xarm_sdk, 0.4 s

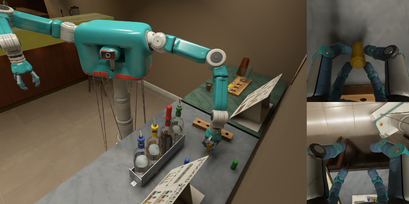R 369 -339 355, 0 1 -100, -18 98 1, 56, tips 0 -35 123, 34 0 123, 0 35 123, -35 0 123. L 298 633 54, -1 0 -100, 33 -95 0, 31, tips 0 22 123, 23 0 123, 0 -22 123, -22 0 123. Base. Camera 985 440 814, -79 -16 -59, -21 98 2
right.set_servo_cartesian([369.0, -339.2, 354.6, 179.5, -0.1, -169.5])
right.set_gripper_position(380)
right.move_thumb(0.0, -34.9, 123.4)
right.move_index(34.5, 0.0, 122.6)
right.move_middle(0.0, 34.8, 123.3)
right.move_ring(-34.6, 0.0, 123.3)
left.set_servo_cartesian([297.7, 633.4, 53.5, -179.9, 0.6, 19.0])
left.set_gripper_position(210)
left.move_thumb(0.0, 22.1, 123.0)
left.move_index(22.6, 0.0, 123.0)
left.move_middle(0.0, -22.5, 123.0)
left.move_ring(-22.2, 0.0, 123.3)
base.move(0.0, 0.0, 0.0)

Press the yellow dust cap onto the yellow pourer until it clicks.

right.set_servo_cartesian([369.2, -339.2, 354.5, 179.5, -0.1, -169.5])
right.set_gripper_position(381)
right.move_thumb(0.0, -35.2, 123.3)
right.move_index(34.7, 0.0, 122.6)
right.move_middle(0.0, 34.8, 123.5)
right.move_ring(-34.5, 0.0, 123.4)
left.set_servo_cartesian([298.4, 633.2, 52.0, -179.7, 1.0, 19.0])
left.set_gripper_position(40)
left.move_thumb(0.0, 7.5, 119.3)
left.move_index(5.3, 0.0, 118.2)
left.move_middle(0.0, -4.8, 117.4)
left.move_ring(-4.0, 0.0, 117.6)
base.move(0.2, 0.0, 0.0)
